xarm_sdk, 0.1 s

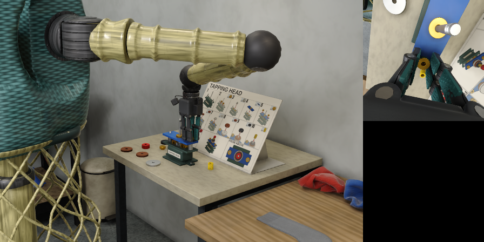R 533 -228 119, 0 0 -100, 100 -6 0, 22. Base. Camera -811 -1478 708, 69 67 -28, 70 -72 1
arm.set_servo_cartesian([533.0, -228.2, 119.3, -179.8, 0.1, 86.8])
arm.set_gripper_position(166)
base.move(0.0, 0.0, 0.0)

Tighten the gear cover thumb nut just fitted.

arm.set_servo_cartesian([532.5, -228.0, 119.1, -179.8, 0.0, 86.8])
arm.set_gripper_position(259)
